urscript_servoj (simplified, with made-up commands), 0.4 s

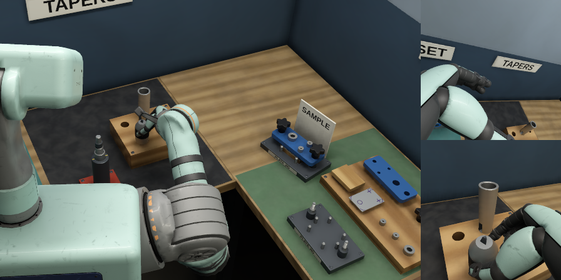R joints 24 13 -1 100 43 -79 71, 569 -179 953, 26 58 -77, 92 -40 0, 19, tips 12 16 105, 12 59 105, 5 37 58. L joints 61 86 -23 130 -116 65 -75, 439 157 1308, 24 -89 -40, -91 -35 23, 81, tips 13 10 103, 18 -89 104, 3 -89 105. Torso joints 314. Camera -492 -159 1900, 72 -13 -68, -11 -99 8
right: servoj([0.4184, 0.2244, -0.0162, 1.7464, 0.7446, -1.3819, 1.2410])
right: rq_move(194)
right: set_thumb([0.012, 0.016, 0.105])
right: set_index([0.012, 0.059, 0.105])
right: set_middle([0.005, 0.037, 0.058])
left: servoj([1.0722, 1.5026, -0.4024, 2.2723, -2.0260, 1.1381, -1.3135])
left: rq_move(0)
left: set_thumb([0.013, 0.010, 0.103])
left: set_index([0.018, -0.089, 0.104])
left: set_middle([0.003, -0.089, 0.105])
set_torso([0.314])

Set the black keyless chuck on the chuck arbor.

right: servoj([0.4541, 0.2318, -0.0504, 1.9496, 0.8140, -1.6531, 1.4650])
right: rq_move(242)
right: set_thumb([0.014, 0.032, 0.101])
right: set_index([0.015, 0.045, 0.101])
right: set_middle([0.005, 0.037, 0.054])
left: servoj([1.0720, 1.5037, -0.4013, 2.2737, -2.0257, 1.1381, -1.3125])
